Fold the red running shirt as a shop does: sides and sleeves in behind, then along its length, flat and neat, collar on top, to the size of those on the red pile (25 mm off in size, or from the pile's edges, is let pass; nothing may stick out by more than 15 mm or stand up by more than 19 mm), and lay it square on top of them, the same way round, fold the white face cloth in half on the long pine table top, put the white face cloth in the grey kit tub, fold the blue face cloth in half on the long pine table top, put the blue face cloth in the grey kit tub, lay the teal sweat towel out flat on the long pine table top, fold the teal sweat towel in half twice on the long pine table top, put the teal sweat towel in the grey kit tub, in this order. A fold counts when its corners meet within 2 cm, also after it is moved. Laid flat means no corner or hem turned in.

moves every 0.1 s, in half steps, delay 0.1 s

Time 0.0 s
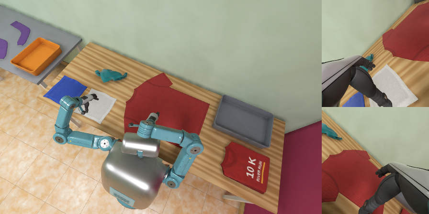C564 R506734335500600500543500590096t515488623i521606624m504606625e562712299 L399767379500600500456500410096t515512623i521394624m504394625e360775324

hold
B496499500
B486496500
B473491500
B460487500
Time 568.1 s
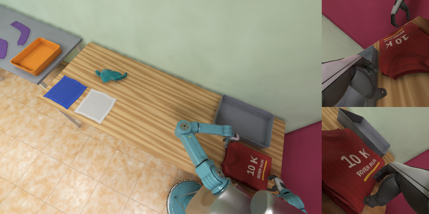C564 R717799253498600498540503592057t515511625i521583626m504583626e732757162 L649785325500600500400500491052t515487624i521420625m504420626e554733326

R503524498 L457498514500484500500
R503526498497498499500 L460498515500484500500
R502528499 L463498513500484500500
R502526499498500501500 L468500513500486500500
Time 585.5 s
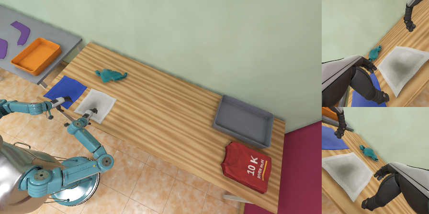C564 R398784361505599516529483594075t515502625i521592626m504592625e438758278 L346784383509598515449517416075t515498624i521408625m504408626e259759363

hold
R500504500 L500506500
R501516502e493532500 L500516500e505536490
R501532502e486564499 L500532500e511570484
R500548500e483584499 L501548502497498499500e514588480
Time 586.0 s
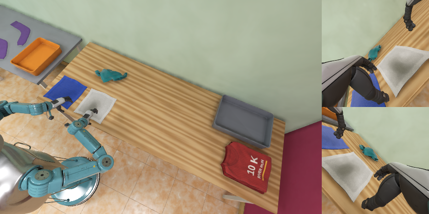C564 R398785361505598517529483594075t515502625i521592626m504592625e438760278 L346786383509598515449517416075t515498624i521408625m504408626e259762362

R500556500e481586495 L501554502e513588478
R500554500e482578497 L500552500500500500500e510580482
R498546501500500500500e488568503 L502544499e512570488
R500542500e489564505 L500544500e511568491
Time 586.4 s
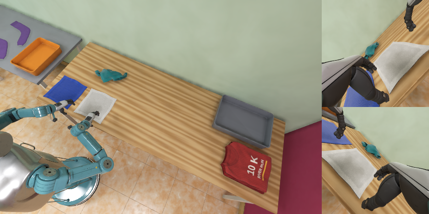C564 R398797361505599516529483594075t515502625i521592626m504592625e434777277 L346797383509599514450516415075t515498624i521408625m504408626e261780358

R500540500e489564505 L500542500e512568493
R500542500e488566503 L500542500e513568490
R500542500e486566504 L500540500e516568488
R500540500e484568505 L500540500e517570485
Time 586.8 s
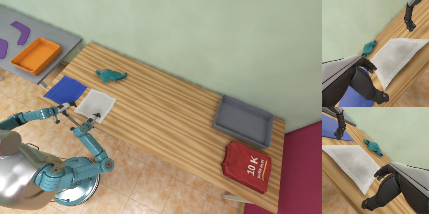C564 R398806361505599516529483594075t515502625i521592626m504592625e432791278 L346806383509599514449517415075t515498624i521408625m504408626e264794356

R500530500e482566509 L500530500e522568487
R500516500e480554510 L499516498e524556485
R499502498502500499500e483530506 L499502498502500499500e518530487
L500498500
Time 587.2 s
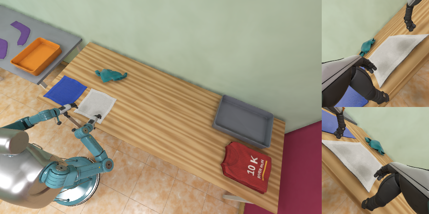C564 R398812361505599516529483594075t515502625i521592626m504592625e428804280 L346812383509599514450517415075t515498624i521408625m504408626e268808353

hold
hold
hold
R500504500 L500504500
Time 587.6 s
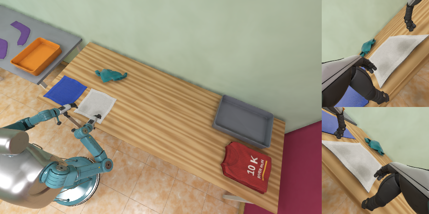C564 R398812361505598517528482594075t515502625i521592626m504592625e427805280 L346812383509598515450518415075t515498624i521408625m504408626e269809352

R500508500 L499506498
R500512500 L499512498
R499516498 L499516498
R497518499 L500518500
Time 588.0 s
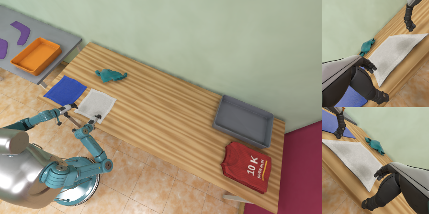C564 R398813361505598517529482594075t515502625i521592626m504592625e427806279 L346813383509598515450518415075t515498624i521408625m504408626e268809352

R497520499 L499518498
R497520499 L499520498
R499520498 L499520498
R500520500 L499520498
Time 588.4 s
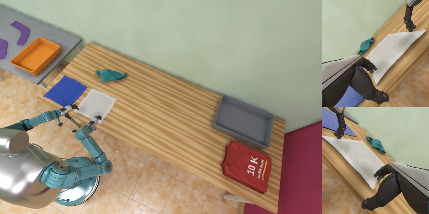C564 R397817361505598517529483594075t515502625i521592626m504592625e426807277 L346817383509598515450517415075t515498624i521408625m504408626e266811350

R499520498 L499520498
R497520499 L499518498
R497518499 L500516500
R498512501 L500514500
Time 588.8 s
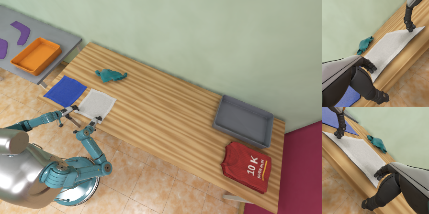C564 R397821361505598517529482594075t515502625i521592626m504592625e426808274 L346821383509598515450518415075t515498624i521408625m504408626e264812348

R500508500498500501500 L500508500
hold
L500504500
hold
hold
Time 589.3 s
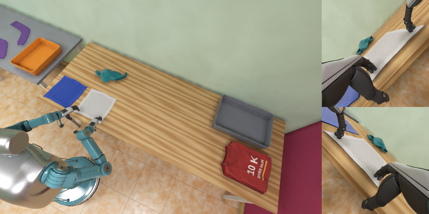C564 R397823361505598517529483594075t515502625i521592626m504592625e425808274 L346822383509598515450518416075t515498624i521408625m504408625e264812347

R499504498503500498500t500504500i500496500m500495500 L499506498503500501500t500495500i500505500m500505500
R497506495508500498500 L497506495508500498500
R495506491511500498500i500496500m500495500 L497508490509500495500t500495500i500505500
R494506487512500497500t500503500i500496500m500495500 L495508489509500495500t500495500i500505500m500505500
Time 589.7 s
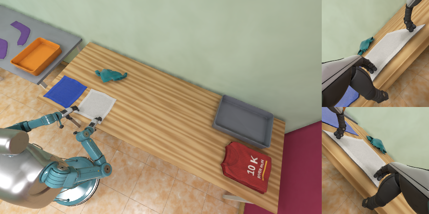C564 R397823360506598521528478593069t515505625i521589626m504589625e425809272 L346823382511597520450522416068t515494624i521411625m504411625e263812346

R493506485511500495500t500504500i500496500m500495500 L494506487509500495500i500505500m500505500
R492506484511500495500i500496500m500495500 L493506485510500494500t500496500i500505500m500505500
R492506484510500497500t500503500i500495500m500495500 L494506483510500494500t500496500i500505500m500505500
R491504482511500498500t500503500m500495500 L493506481509500495500t500496500i500505500m500505500
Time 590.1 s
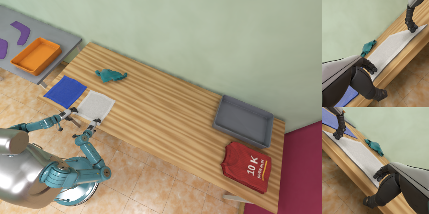C564 R395824358509595529528469591062t516509625i521586626m504585625e425810266 L345823380515595527451531418060t515490624i521416625m504414625e258814343

R491504482511500498500t500504500i500495500m500495500 L491504482509500495500t500496500i500505500m500505500
R491504482512500497500i500495500m500495500 L491504482510500494500t500496500i500505500m500505500
R490504483511500495500t500504500i500495500m500495500 L494504483510500494500t500496500i500505500m500505500
R491502485511500495500t500504500i500495500m500495500 L495504484510500494500t500496500i500505500m500505500
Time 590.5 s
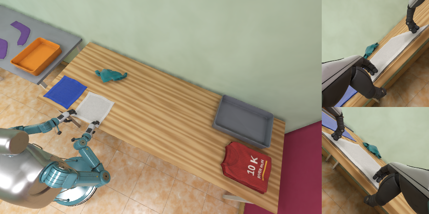C564 R394824355511593536527462589054t516512625i521581626m504581625e424811259 L344824377519592533453538421052t515486624i521420625m504418625e254815338

R493502485511500495500t500504500i500495500m500495500 L493504485510500494500t500496500i500505500m500505500
R494502487511500498500t500504500i500495500m500495500 L494502487510500494500t500496500i500505500m500505500
R494502490511500498500t499504500i500494500m500495500 L497502490509500495500t500496500i500505500m500505500e483498492
R496502493512500497500t499504500i500494500m500495500 L499502494509500495500t500496500i500505500m500505500
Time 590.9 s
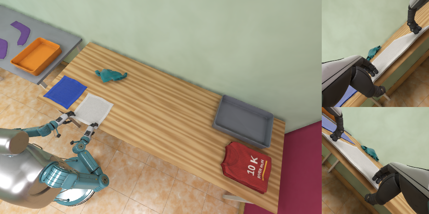C564 R392824352513588545526453585043t516517625i521575626m504576625e423811253 L343824374524588541455547424041t516480624i521425625m504424626e250816334

R499502498511500495500t500504500i500494500m500495500 L499502498510500494500t500496500i500505500m500505500
R501500502510500497500t500505500i500494500m500495500 L501502502510500494500t500496500i500505500m500506500
R501500506506500499500t500505500i500493500m500495500 L502500503t500496500i500506500m500506500
R501498506t500505500i500493500m500495500 L503498505t499496500i500506500m500506500
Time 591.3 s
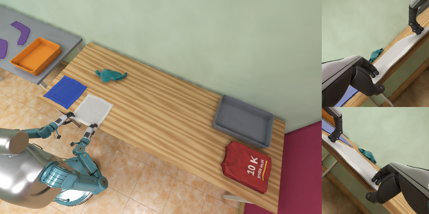C564 R392824352516584551524446581032t515522625i521569626m504570625e422811249 L343824374527584547457554428031t516476625i521430626m504429626e248815332

R501498506t500505500i500493500m500495500 L503498505t499496500i500506500m500506500
R501498506t500505500i500492499m500495500e508498509 L503498505t500495500i500507500m500506500
R501498506t500506500i500492499m500495500 L503498505t500495500i500507500m500507500
R503498505t500506500i500492499m500495500 L503498505t500495500i500507499m500507499
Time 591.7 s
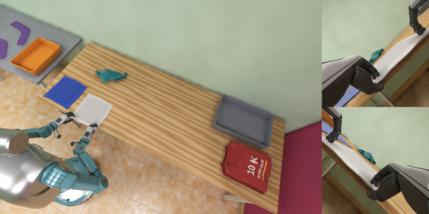C564 R392823353516584552524446580020t515528625i521562626m504564625e422811250 L343823375528584547457555428020t515471625i521436626m504435626e248815333

R502498503t500506500i500493500m500495500 L502498503t500495500i500508499m500507499
R502500503t500506500i500493500m500494500 L502500503t500494500i500508499m500507499
Rt500506500i499492499m500494500 Lt500494499m500507499
R501502502t500506499i499491498m500494499 Lt500492499i500503499m500507499
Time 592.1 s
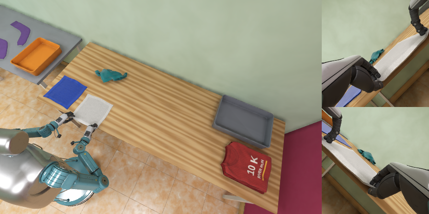C564 R393822354515584552524446580007t515535625i522556627m504559626e423811251 L344822376528584547457555428012t515468625i521441627m504441626e249815334

Rt500506499i500495498m500493499 Lt500495499i500505499m500502499
Rt500506499m500493499 Lt501485495i499512496m500505497
Rt500503499i500495498m500498499 Lt503475490i498520492m500509495
Rt501513495i498488496m501494497 Lt504469487i498524490m500512495
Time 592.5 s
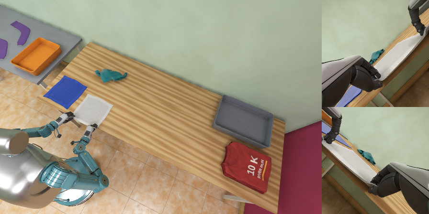C564 R393822354515584552524445580002t515537625i522554626m504556627e423811252 L344822376528584547457555428006t514463624i521442627m504443625e249815334

Rt502523490i497481493m501491495 Lt505474488
Rt503530486i497477490m501488494
hold
Lm502510495
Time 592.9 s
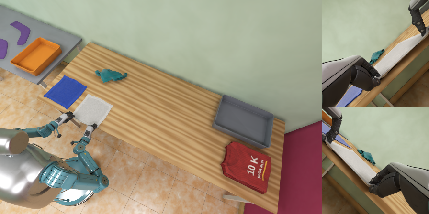C564 R393822354515584552524445580000t516540624i524550626m505555625e423811252 L344821376528583547457555428000t513457622i521442627m503444625e249815334

hold
Li499524490
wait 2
R503506501 L501506502
R503504501 L501504502i500524489
